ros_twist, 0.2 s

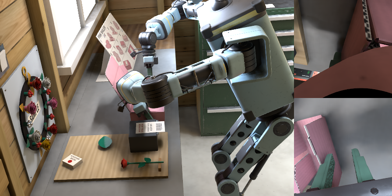R 426 -228 54, 0 31 -95, -1 -95 -31, 32. L 405 129 25, -45 0 -89, -1 -100 0, 9. Base. Camera 297 1536 920, 8 -87 -48, -100 -4 -8

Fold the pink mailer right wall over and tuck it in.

right_twist: {linear: {x: 0.003, y: 0.107, z: 0.062}, angular: {x: 0.78, y: -0.02, z: 0.01}}
right_gripper: {position: 0.050}
left_twist: {linear: {x: 0.000, y: 0.000, z: 0.000}, angular: {x: 0.00, y: 0.00, z: 0.00}}
left_gripper: {position: 0.000}
cmd_vel: {linear: {x: 0.000, y: 0.000}, angular: {z: 0.00}}
